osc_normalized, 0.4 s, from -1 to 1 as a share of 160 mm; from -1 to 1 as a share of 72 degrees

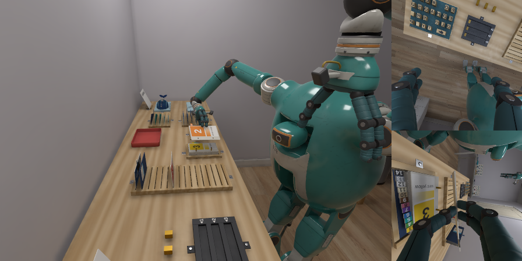R 297 -443 136, 14 94 -32, -4 33 94, 0, tips 0 -7 144, 12 7 146, -12 7 146. L 328 292 407, 0 0 -100, 0 -100 0, 126, tips 0 75 145, 12 -74 147, -12 -74 147. Base. Camera 707 560 580, -31 -86 -40, -94 34 0

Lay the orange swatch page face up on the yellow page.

[-0.016, -0.084, -0.276, 0.083, 0.051, -0.093, 1.00, 0.000, 0.000, 0.000, 0.000, 0.000, 0.000, 0.000, 0.000, 0.000, 0.000, 0.000, 0.000, 0.000, 0.000, 0.000, -1.00, 0.000, 0.000, 0.000, 0.000, 0.000, 0.000, 0.000, 0.000, 0.000, 0.000, 0.000, 0.000]
